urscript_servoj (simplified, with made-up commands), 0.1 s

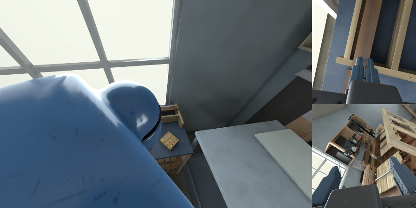R joints 72 60 125 -24 -96 41, 169 -760 1670, -9 -100 -1, -72 7 -69, 94. L joints 70 23 80 25 -90 -87, 354 687 1017, 46 4 -89, -30 -93 -20, 7. Torso joints 835. Base. Head 62 46. Camera 68 71 1762, 33 61 -72, 88 -47 0
right: servoj([1.2488, 1.0551, 2.1819, -0.4104, -1.6668, 0.7213])
right: rq_move(0)
left: servoj([1.2145, 0.3997, 1.3986, 0.4277, -1.5787, -1.5196])
left: rq_move(235)
set_torso([0.835])
set_base([0.000, 0.000, 0.0000])
set_head([1.0777, 0.8030])

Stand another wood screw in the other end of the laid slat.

right: servoj([1.2485, 1.0543, 2.1798, -0.4108, -1.6649, 0.7222])
left: servoj([1.2790, 0.5021, 1.1853, 0.5050, -1.5964, -1.5589])
left: rq_move(233)
